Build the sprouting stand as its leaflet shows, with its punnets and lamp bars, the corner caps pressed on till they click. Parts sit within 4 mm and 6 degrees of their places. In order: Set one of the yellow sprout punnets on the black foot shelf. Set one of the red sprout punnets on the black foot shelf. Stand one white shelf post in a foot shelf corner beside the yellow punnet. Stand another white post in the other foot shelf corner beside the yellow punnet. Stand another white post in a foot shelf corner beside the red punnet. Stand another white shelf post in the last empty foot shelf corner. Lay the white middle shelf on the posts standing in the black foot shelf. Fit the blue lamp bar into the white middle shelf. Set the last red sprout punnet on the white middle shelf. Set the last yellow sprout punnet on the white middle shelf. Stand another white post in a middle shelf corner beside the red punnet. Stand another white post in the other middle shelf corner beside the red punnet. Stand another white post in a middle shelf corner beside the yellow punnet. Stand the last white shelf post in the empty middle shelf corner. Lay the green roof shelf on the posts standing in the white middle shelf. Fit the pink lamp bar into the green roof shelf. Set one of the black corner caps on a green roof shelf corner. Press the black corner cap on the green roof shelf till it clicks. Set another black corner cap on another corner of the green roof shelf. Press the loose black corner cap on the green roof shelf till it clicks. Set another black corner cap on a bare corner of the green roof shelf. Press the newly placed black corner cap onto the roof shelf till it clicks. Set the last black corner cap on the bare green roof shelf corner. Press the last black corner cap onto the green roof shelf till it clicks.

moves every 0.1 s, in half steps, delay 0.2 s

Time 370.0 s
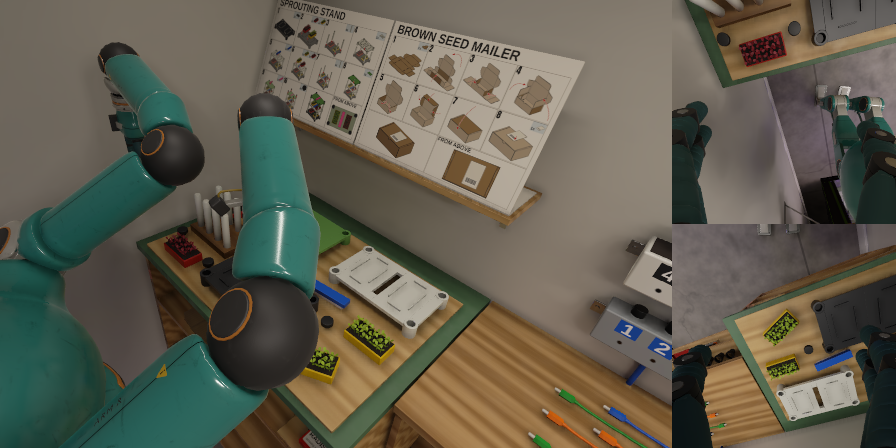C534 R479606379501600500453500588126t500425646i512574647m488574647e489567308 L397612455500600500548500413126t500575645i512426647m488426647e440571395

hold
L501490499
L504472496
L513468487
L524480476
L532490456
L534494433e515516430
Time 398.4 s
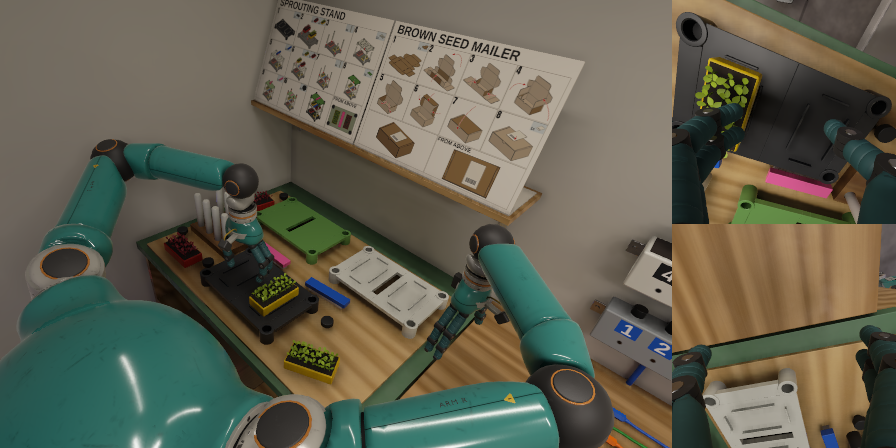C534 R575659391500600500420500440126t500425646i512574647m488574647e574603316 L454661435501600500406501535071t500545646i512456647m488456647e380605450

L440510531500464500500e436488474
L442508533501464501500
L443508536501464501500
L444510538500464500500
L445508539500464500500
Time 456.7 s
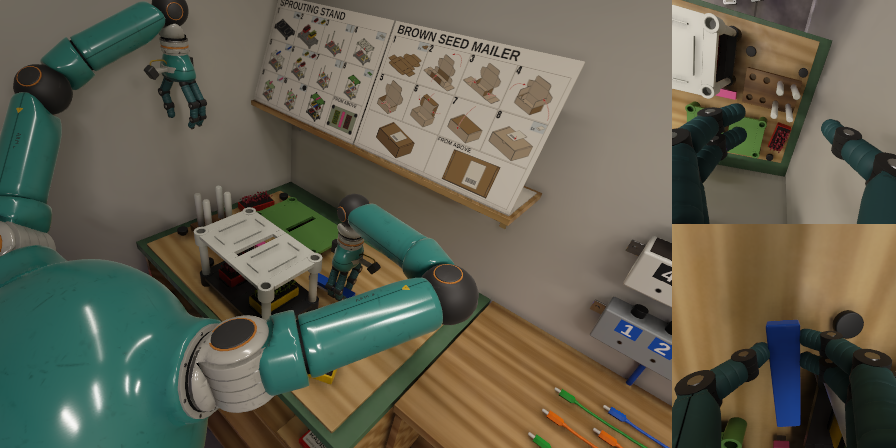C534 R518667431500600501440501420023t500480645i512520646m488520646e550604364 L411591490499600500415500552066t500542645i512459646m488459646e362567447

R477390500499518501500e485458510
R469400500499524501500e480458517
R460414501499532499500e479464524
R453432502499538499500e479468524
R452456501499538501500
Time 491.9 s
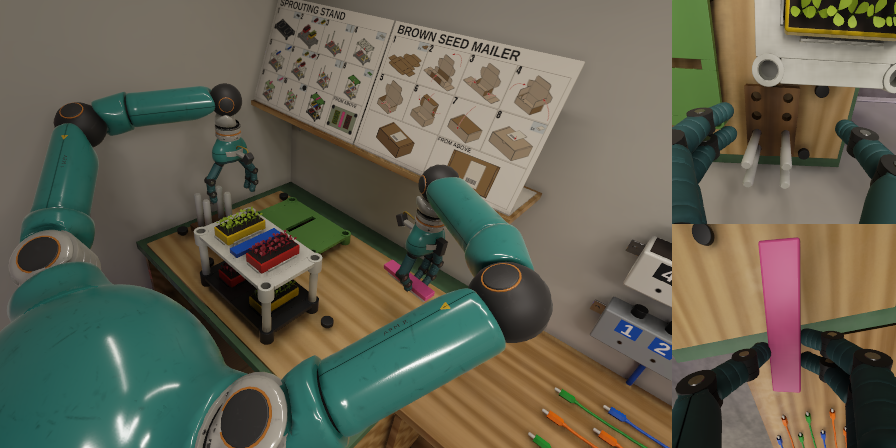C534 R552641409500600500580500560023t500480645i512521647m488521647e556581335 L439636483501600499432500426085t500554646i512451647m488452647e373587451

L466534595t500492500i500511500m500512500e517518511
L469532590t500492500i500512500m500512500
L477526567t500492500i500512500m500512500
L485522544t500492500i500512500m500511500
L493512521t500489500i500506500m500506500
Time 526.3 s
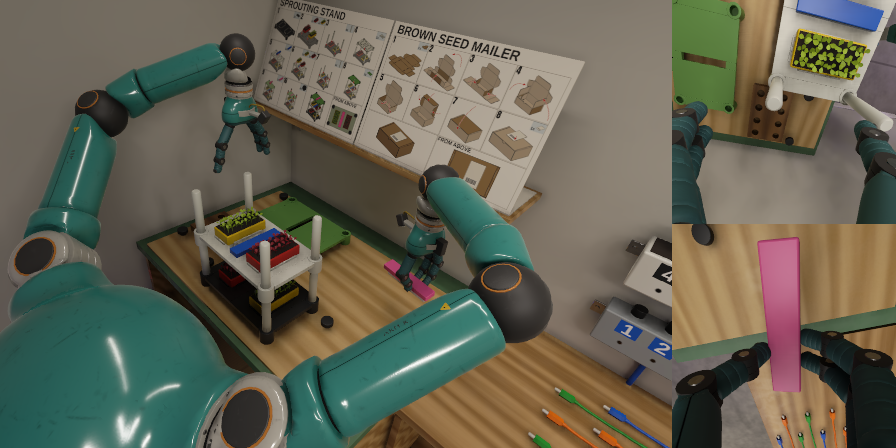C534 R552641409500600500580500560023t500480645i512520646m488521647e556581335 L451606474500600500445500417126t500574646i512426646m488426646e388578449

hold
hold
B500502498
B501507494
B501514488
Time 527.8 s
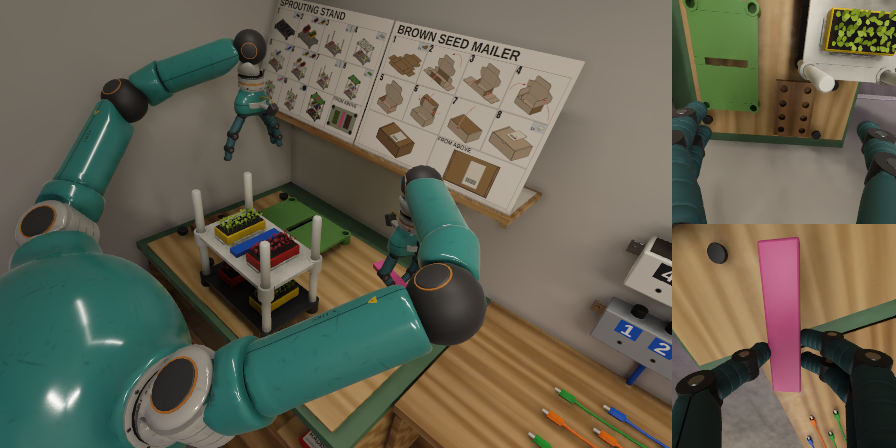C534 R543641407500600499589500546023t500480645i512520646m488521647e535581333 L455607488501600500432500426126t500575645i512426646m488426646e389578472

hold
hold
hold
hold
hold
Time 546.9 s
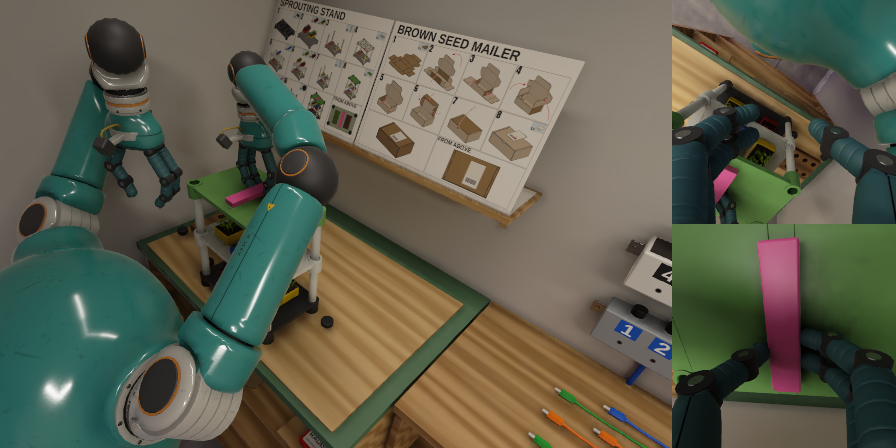C534 R467608441509599492429512569025t500479646i512521646m488521646e494570381 L425591400500600500402500522043t500531645i512471647m488470647e392561460

Rt500496500i500505500m500504500
R500496500t500493499i500507500m500507500
R500476500t500495499i500508500m500508500
R503456500500498500500t500496500i500505500m500505500
R511456494500492500500t500497500
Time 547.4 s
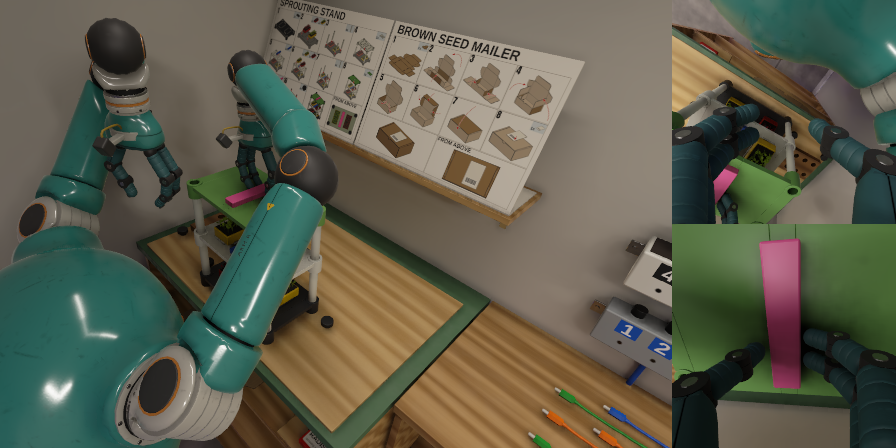C534 R467606441510599492429512569038t500472645i512528646m488528646e493569381 L425591400500600500402500522043t500531645i512471647m488470647e392561460

R522466486500484503500
R539482474500476506500e536492471
R550498468500468506500e555498464
R556504465500464506500e560504461
R556504465500462506500
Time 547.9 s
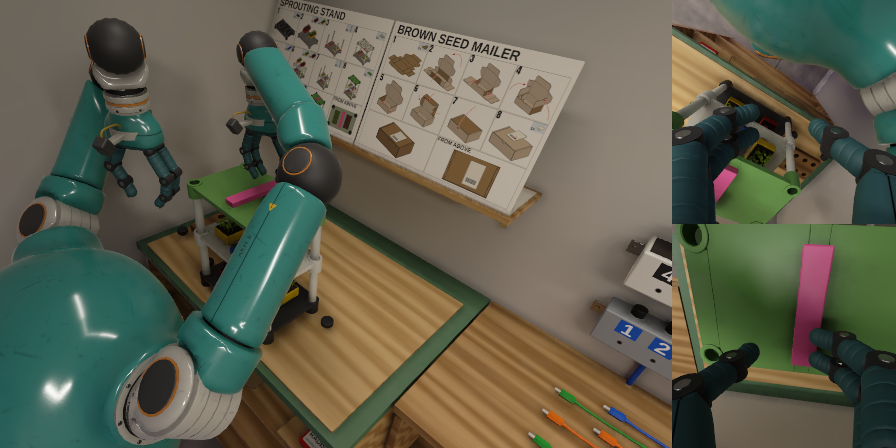C534 R474599436508600494417510556043t500469645i512530646m488530646e498567376 L425591400500600500402500522043t500531645i512471647m488470647e392561460

R556504465500464506500
R555502467501464504500
R555502467501462504500
R553504465500464503500e543512458
R555504464500464503500e536502451
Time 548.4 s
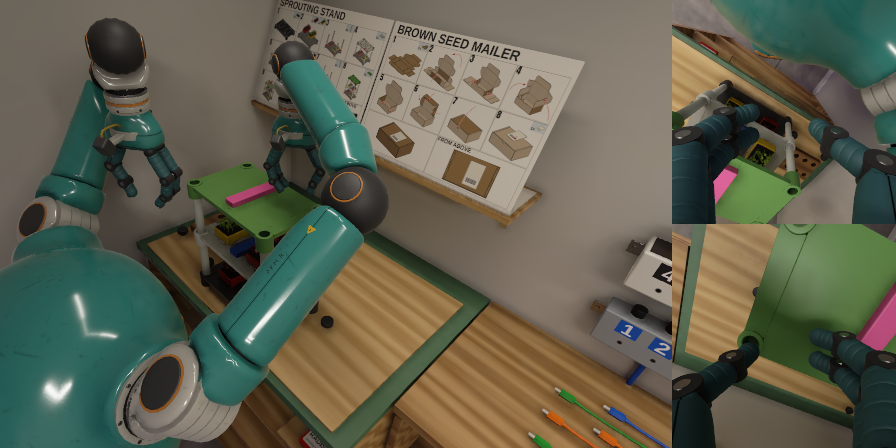C534 R489600427505600497403505524043t500469645i512530646m488530646e513571366 L425591400500600500402500522043t500531645i512471647m488470647e392561460

R555504464501464504500e533502449
R556506465501464504500e535512453
R555510467501464504500e536520457 L500500500
R549528470503466503500e533516454
R543552473501470501500e532518450
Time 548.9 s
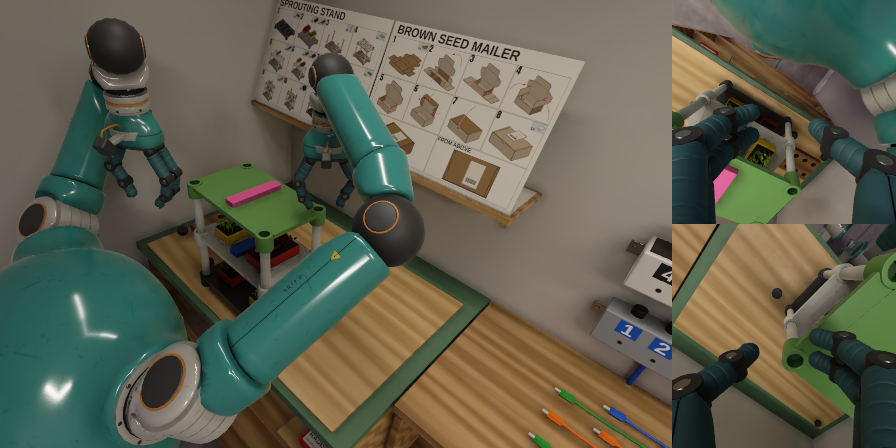C534 R504601418502600500401502490043t500469645i512530646m488530646e523573353 L425591400500600500402500522043t500531645i512471647m488470647e392561460

R531572480500480503500e532528461
R517584488501488501500e531536474
R507590496e525536483
R503590500e521534490
R500588500e518534495
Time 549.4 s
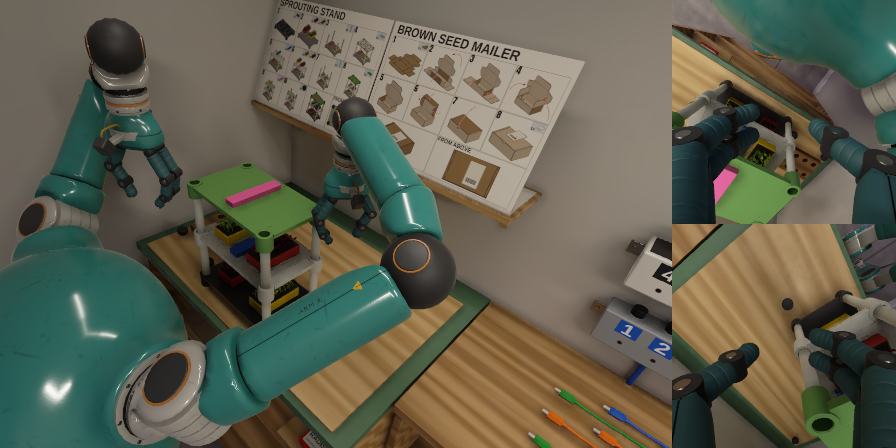C534 R511621413501600501404501473043t500469645i512530646m488530646e532581344 L425591400500600500402500522043t500531645i512471647m488470647e392561460

R500586500e517532494
R500590500
R499588499
R499590499
R500590500
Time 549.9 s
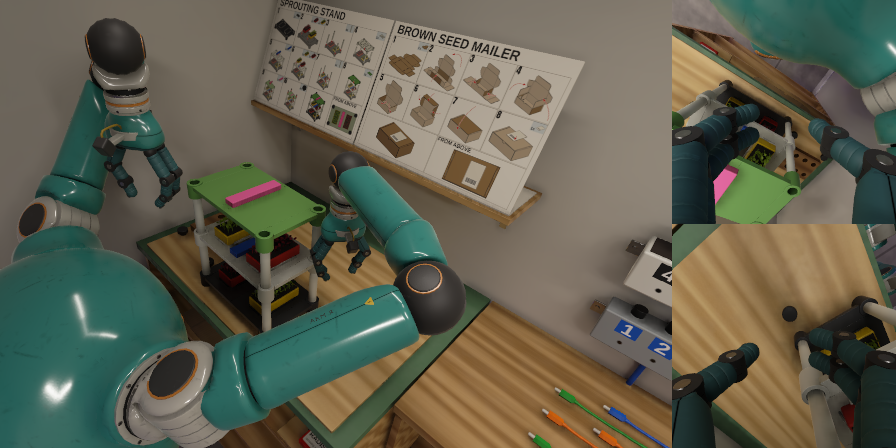C534 R511645413501600501404501473043t500469645i512530646m488530646e536591343 L425591400500600500402500522043t500531645i512471647m488470647e392561460

R500588500
R500584500
R499572499
R499556499
R500530500
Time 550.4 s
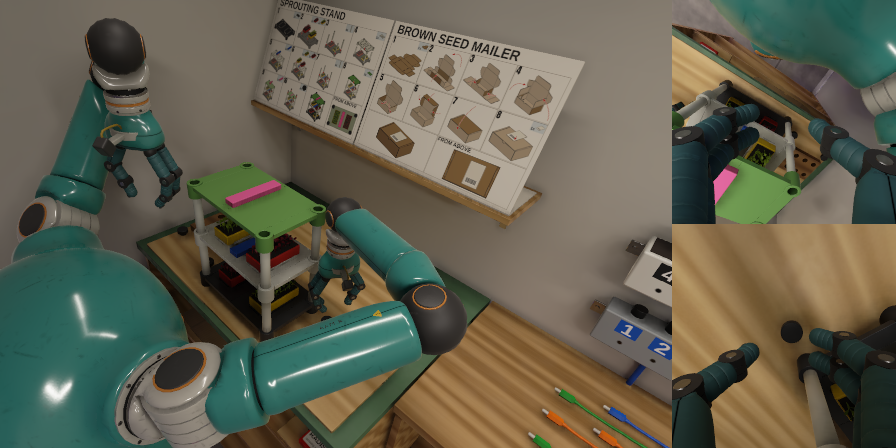C534 R511667413501600501404501473043t500469645i512530646m488530646e539601344 L425591400500600500402500522043t500531645i512471647m488470647e392561460

hold
hold
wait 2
R492518509
R482538516t500503500i500496500m500496500
R485548513t500504500
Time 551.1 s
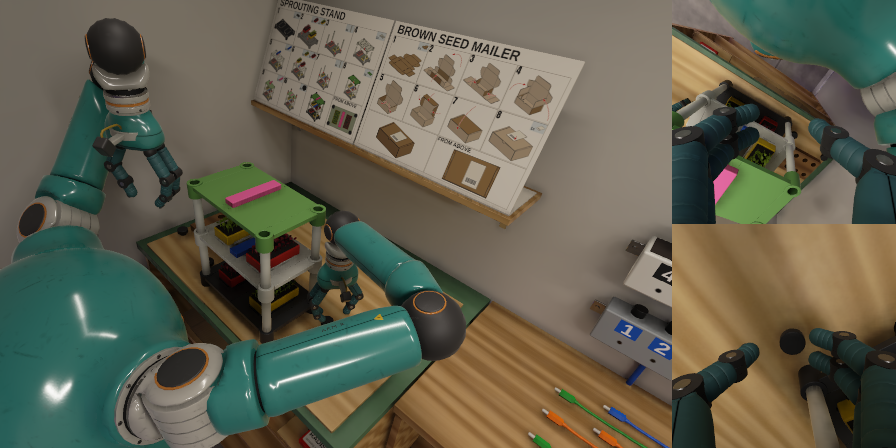C534 R511671414501600501404501474043t500469645i512530646m488530646e540604346 L425591400500600500402500522043t500531645i512471647m488470647e392561460

R493542507t500504500i500496500m500496500e497514517
R499526501t500504500i500496500m500496500
R500508500500500500500t500504500i500496500m500496500
Rt500504500i500496500m500496500
Rt500504500i500496500m500496500
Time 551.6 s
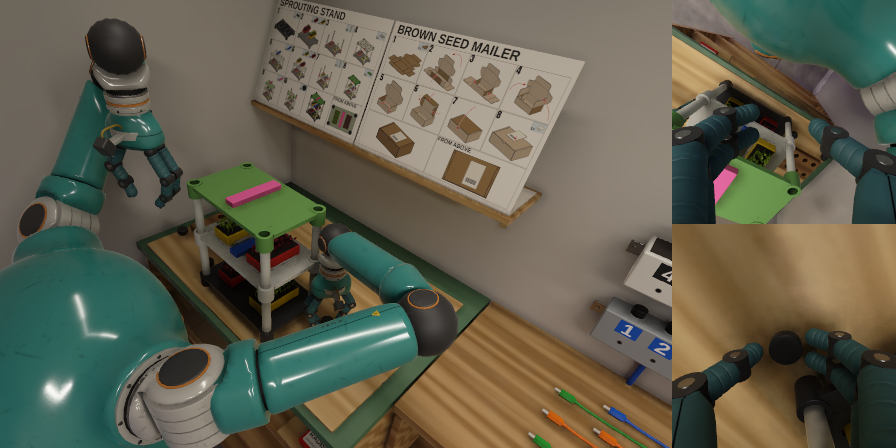C534 R508681416501600501404501473034t500474645i512525646m488525646e539607349 L425591400500600500402500522043t500531645i512471647m488470647e392561460

Rt500504500i500496500m500496500
Rt500504500i500496500m500496500
Rt500504500i500496500m500496500
R500498500t500499500i500496500m500501500
R501486499t500503499i500498499m500497499
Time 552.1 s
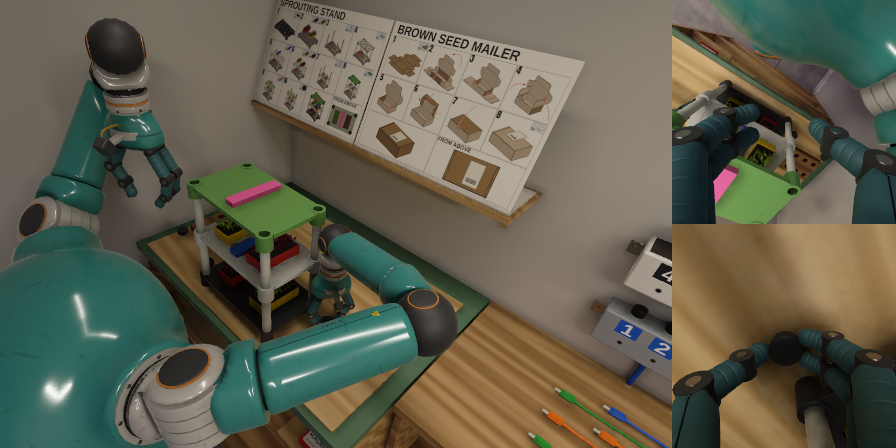C534 R509681416501600501404501473024t500479645i512520646m488520647e539607349 L425591400500600500402500522043t500531645i512471647m488470647e392561460

R504470496t500511496i500493497m500491497
R507452493t500520492i500488495m500486495
R508436491t500515495i500490497m500489497
R507416493t500514495
R503402497i500490497m500488496e491456489
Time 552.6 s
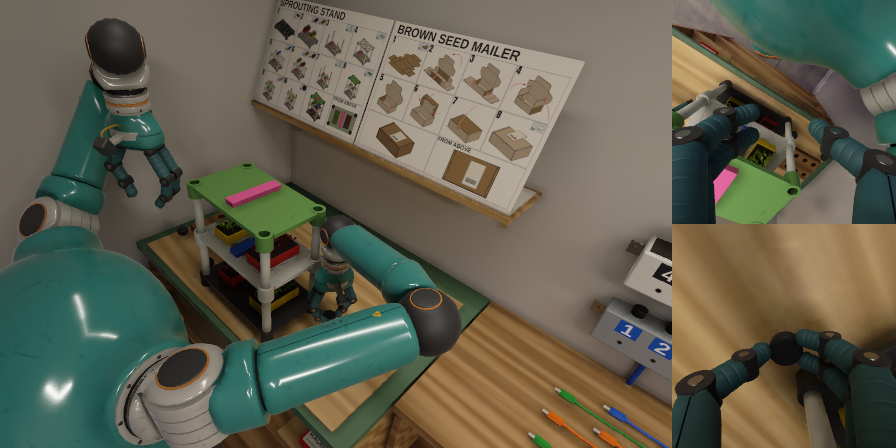C534 R510671415501600501404501473020t500481645i512518646m488519646e539603346 L425591400500600500402500522043t500531645i512471647m488470647e392561460

R501396501i500489497e487450493
R500394503t500514494i500488496e486452495
R499394501499500501500t500515494m500487495e484456499
R499394501e483458500
R499394501e480458506
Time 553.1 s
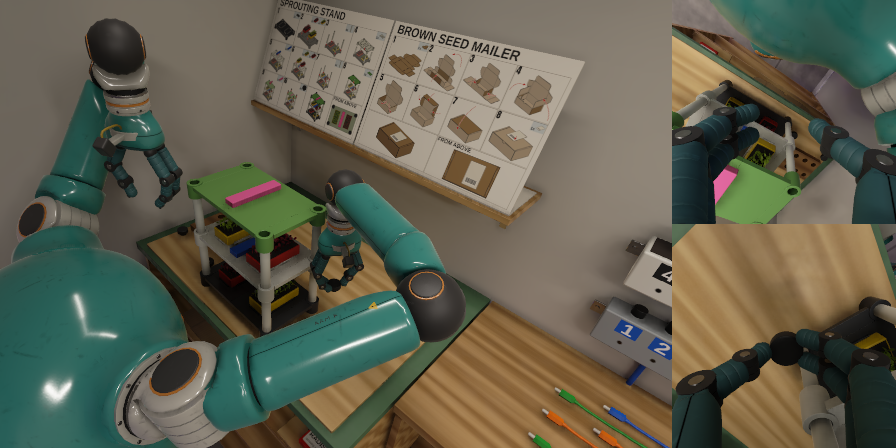C534 R510644414500600501404501474020t500481645i512518646m488519646e536591344 L425591400500600500402500522043t500531645i512471647m488470647e392561460

R499396504t500516493i500487495m500486495e479460510
R493394510e473458519
R489398514t500517493e468456527
R482402524t500518493i500486495m500485495
R476404533t500518492
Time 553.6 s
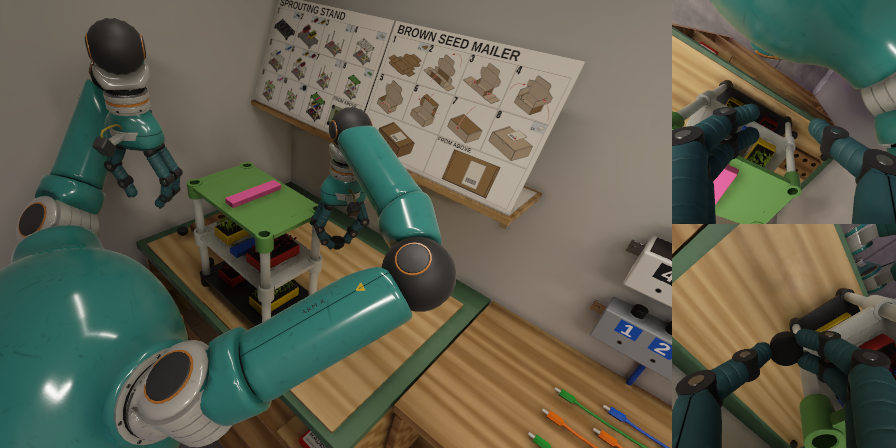C534 R509615416500600501404500474020t500481645i512518646m488519646e530580348 L425591400500600500402500522043t500531645i512471647m488470647e392561460

R467418543t500519492i500485495m500484494
R462436547
R468472541
R476506530e478494526
R488534519501500499500
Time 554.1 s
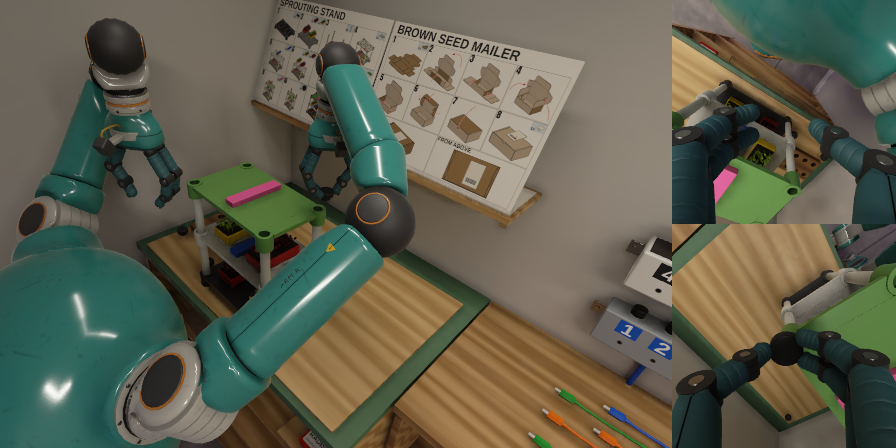C534 R500596426500600500404500473020t500481645i512518646m488519646e517572362 L425591400500600500402500522043t500531645i512471647m488470647e392561460

R494542509
R499528501
R500510500
hold
hold
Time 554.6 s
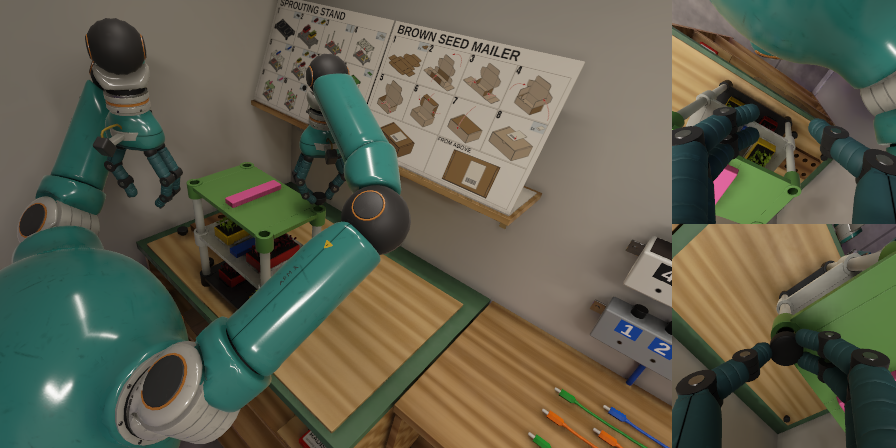C534 R499603429501600501404501473020t500481645i512518646m488519646e518574363 L425591400500600500402500522043t500531645i512471647m488470647e392561460

R501504499
R500508497
R499514499
R500516500
R500520500
R500520500
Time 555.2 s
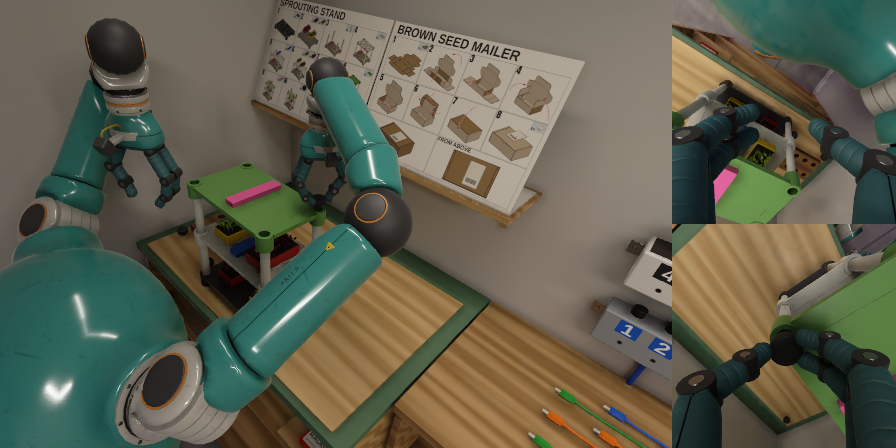C534 R499605429501600501404501473020t500481645i512518646m488519646e519575362 L425591400500600500402500522043t500531645i512471647m488470647e392561460

R500514500
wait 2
R500506500
Rt500515494i500489496m500488496
R500502500t500505498i500496499m500496499
R501500501t500499500i500501500m500501500
Rt500498500i500502500m500502500
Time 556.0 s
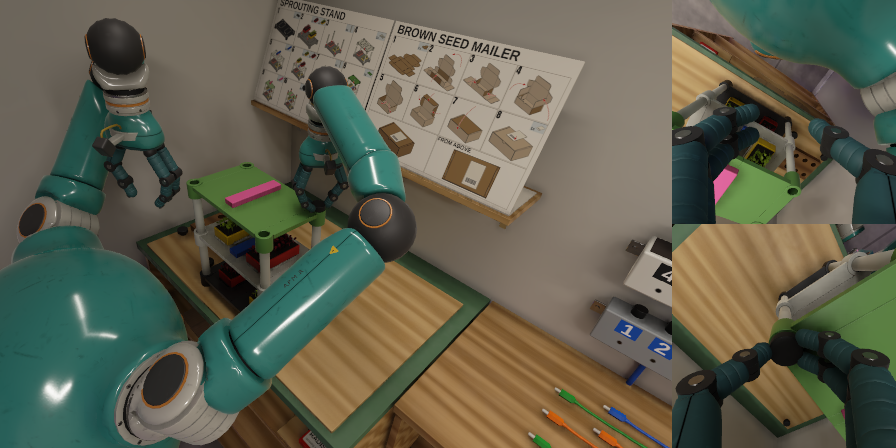C534 R498608428501600501404501474020t500481645i512518646m488519646e520576362 L425591400500600500402500522043t500531645i512471647m488470647e392561460

Rt500497500i500503500m500503500
Ri500503500m500503500
Rt500498500i500503500
Ri500503500
R500496500t500498500m500501500
R499484499
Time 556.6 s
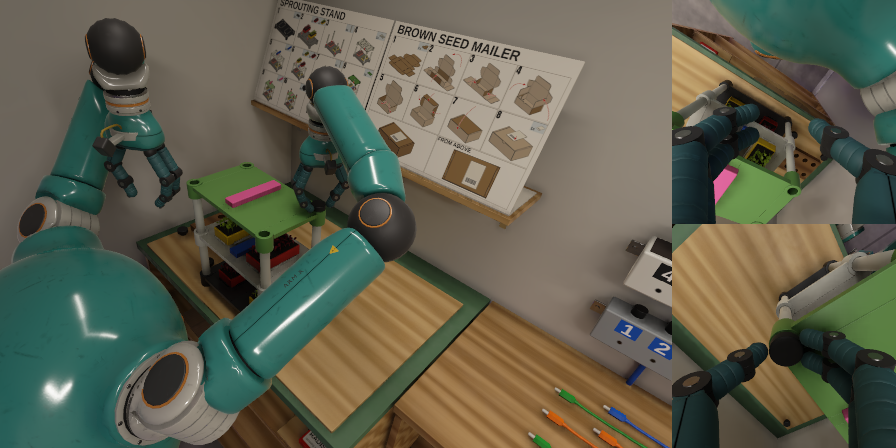C534 R499608429501600501404501473029t500477645i512522646m488523646e520576362 L425591400500600500402500522043t500531645i512471647m488470647e392561460

R499472499
R499478501i500501500m500501500
hold
hold
R501500499t500503500i500496500m500496500
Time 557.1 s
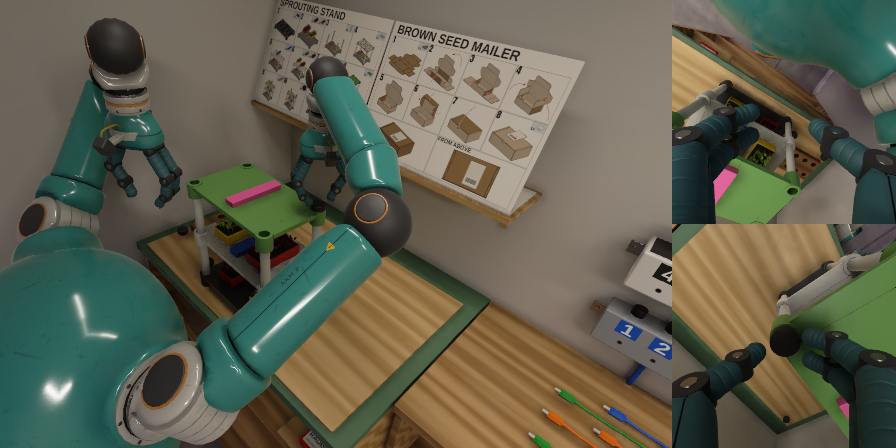C534 R498604429500600501404501473032t500475645i512524646m488524646e519574363 L425591400500600500402500522043t500531645i512471647m488470647e392561460

Rt500504500i500497500m500497500
Rt500505499i500496499m500496499
Rt500501500i500498500m500498500
Rt500503501i500496501m500496501
Ri500497501m500497501
Rt500503500i500496500m500496500
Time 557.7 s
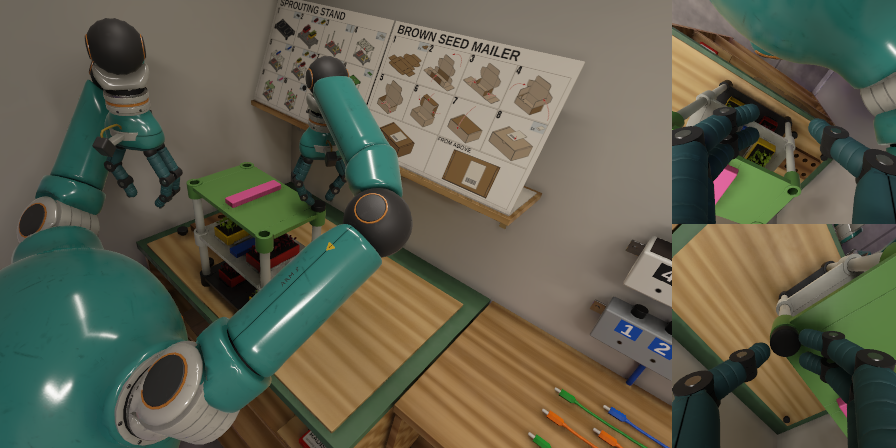C534 R499604429501600501404501473024t500479645i512521646m488521646e519574363 L425591400500600500402500522043t500531645i512471647m488470647e392561460

Rt500503499i500497499m500497499
Rt500511496i500491497m500491497
Rt500503499i500498499m500498499
Rt500509497i500493498m500493498
Rt500496502i500503501m500503501
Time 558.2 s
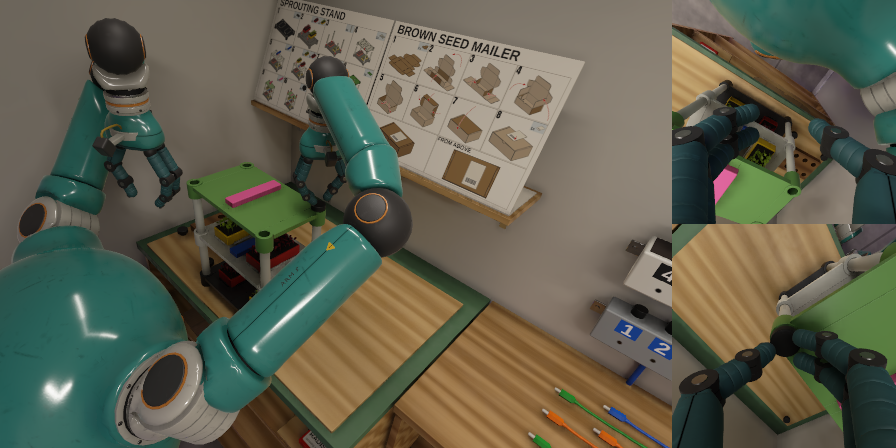C534 R499604429501600501404501473008t500488643i512513645m488513645e519574362 L425591400500600500402500522043t500531645i512471647m488470647e392561460

Rt500503500i500498500m500498500
R500510500t500495503i500503502m500503502e501496496
R500518500
R500520500
R501522501
R501528501t500498500i500503501
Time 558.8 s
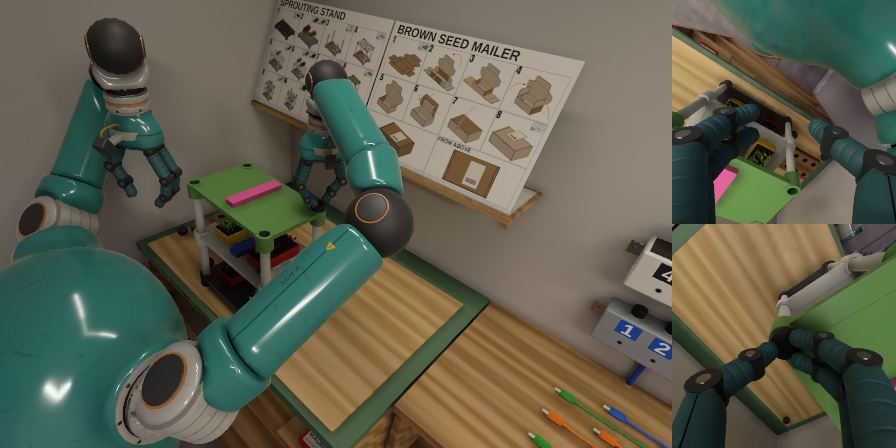C534 R498606428500600501404501473010t500485645i512512645m488512645e519574362 L425591400500600500402500522043t500531645i512471647m488470647e392561460

R503532503i500504502m500504502
R504532501i500506503m500506503
R506528503i500507504m500507504
R506512503t500503499i500504502m500504502
R504496504t500504499i500503502m500503502
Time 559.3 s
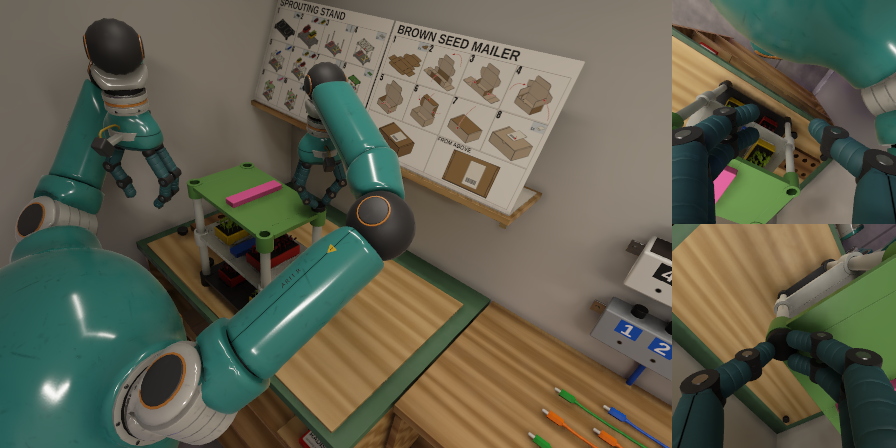C534 R498606428500600502404501473010t500483645i512510644m488510644e520575361 L425591400500600500402500522043t500531645i512471647m488470647e392561460

R503490503t500501500i500505502m500505502
R500488500t500493500i500509501m500509501
R499492499t500488501i500511501m500511501
hold
R501504501m500506500
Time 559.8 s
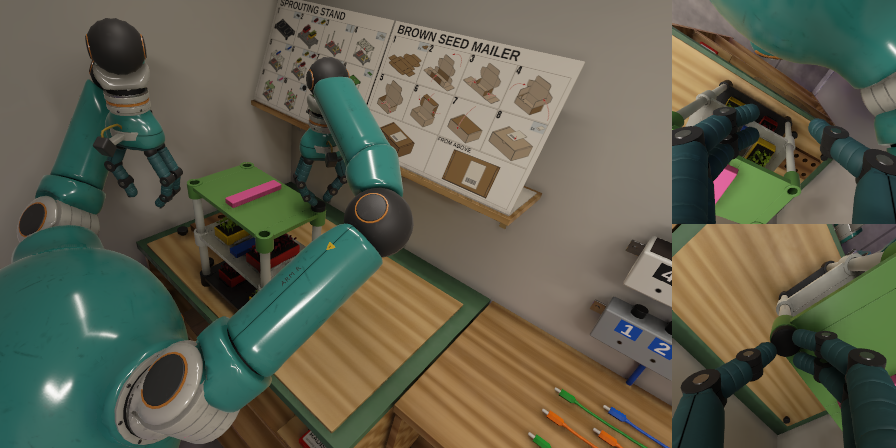C534 R498604428500600501404501473022t500480645i512519646m488519646e519574362 L425591400500600500402500522043t500531645i512471647m488470647e392561460

R501506501i500503500
R500512500
R499516499t500504500i500496500m500496500
R500516500t500505500i500495500
R500514500t500505500
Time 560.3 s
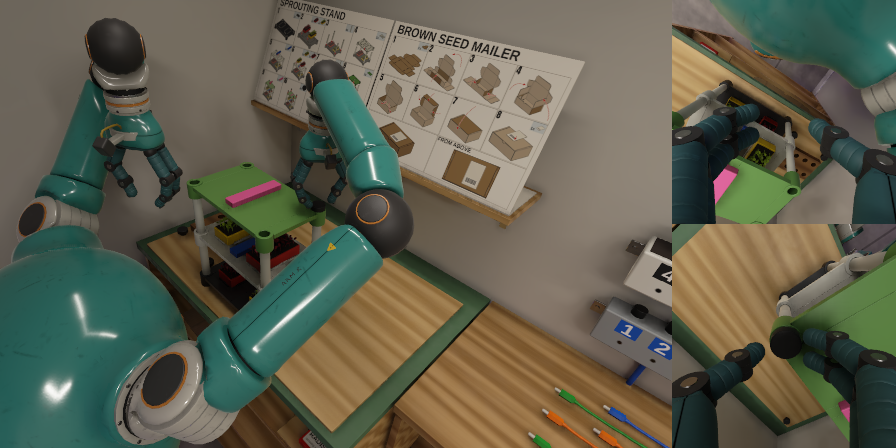C534 R498606429501600501404501474032t500475645i512524647m488524646e520575362 L425591400500600500402500522043t500531645i512471647m488470647e392561460

R500510500t500505500i500495500m500495500
Rt500505500i500495500m500495500
Rt500501500i500499500m500499500
Rt500508497i500494498m500495498
Rt500516493i500489495m500489495
R500500500t500522490i500484494m500484494
R500496500
R500492500i500484494m500484494
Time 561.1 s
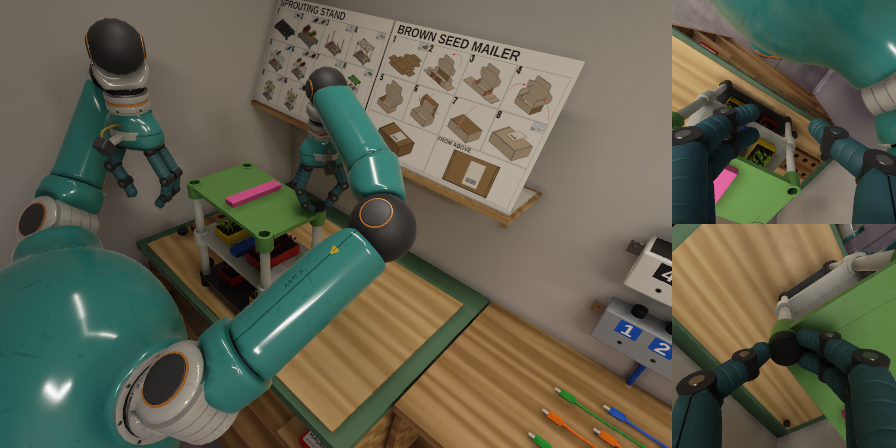C534 R499608429501600501404501474021t500481645i512518646m488519646e520576362 L425591400500600500402500522043t500531645i512471647m488470647e392561460

hold
hold
hold
R500502500t500510496i500492497m500492497
R500506500t500499500i500499500m500499500
Rt500498500i500502500m500501500
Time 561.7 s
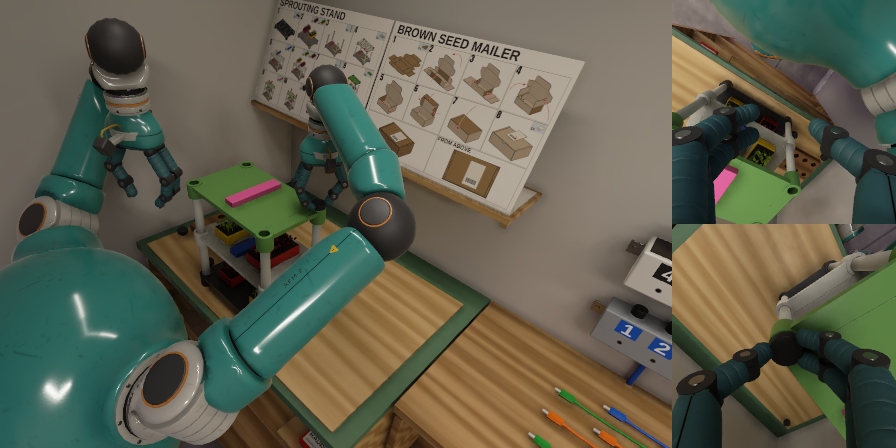C534 R499607429501600501404501474020t500482645i512519646m488519646e520576362 L425591400500600500402500522043t500531645i512471647m488470647e392561460

Rt500498500i500503500m500503500
R500500500t500497500i500504500m500504500
R500498500t500493500i500508500m500507500
R500480500e489486500
R500458500i500505500e480476503
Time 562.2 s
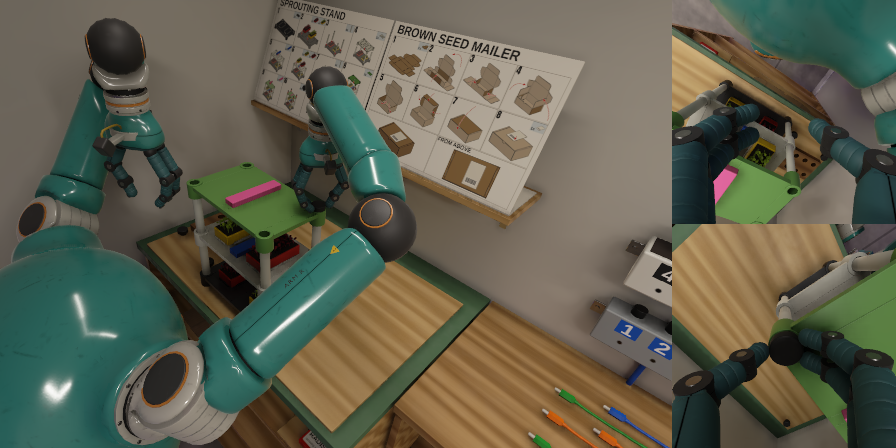C534 R499608429501600501404501473028t500478645i512522646m488523646e520576362 L425591400500600500402500522043t500531645i512471647m488470647e392561460

R500440500e473472507
R499432501t500499500
R500438500
R500452500499500501500e469472506
R500472500e477478503
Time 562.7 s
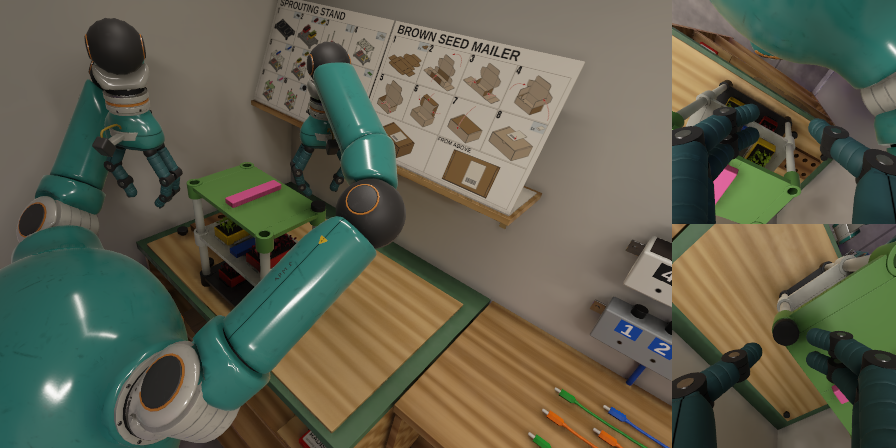C534 R498595429500600501404500473039t500472645i512528647m488528646e514569364 L425591400500600500402500522043t500531645i512471647m488470647e392561460

Re490490502
hold
hold
B500500499
B500498490
B500495473
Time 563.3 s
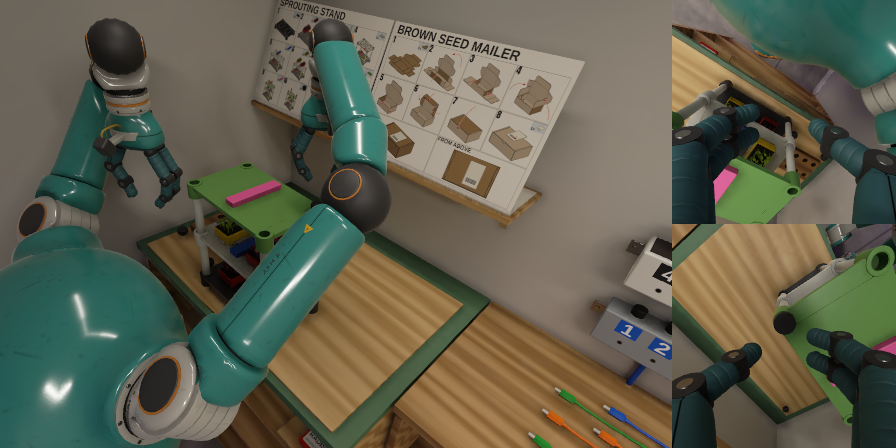C534 R499590429500600500404500474039t500471645i512528647m488528646e511567364 L425591400500600500402500522043t500531645i512471647m488470647e393561460

B501492455
B501490443
B500489439
B500489441
B500491452
